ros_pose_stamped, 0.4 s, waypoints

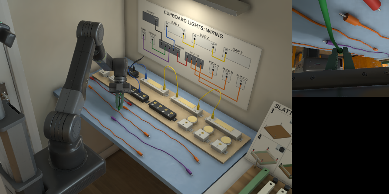R 478 127 54, -53 -48 -70, 67 -74 1, 12. Camera -469 -955 1233, 57 54 -61, 69 -72 1
pose: {position: {x: 0.4783, y: 0.1272, z: 0.0540}, orientation: {x: 0.860, y: 0.331, z: -0.361, w: 0.142}}
gripper: {position: 0.0118}

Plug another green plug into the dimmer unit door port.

pose: {position: {x: 0.5046, y: 0.1867, z: 0.2016}, orientation: {x: 0.898, y: 0.343, z: -0.256, w: 0.098}}
gripper: {position: 0.0000}
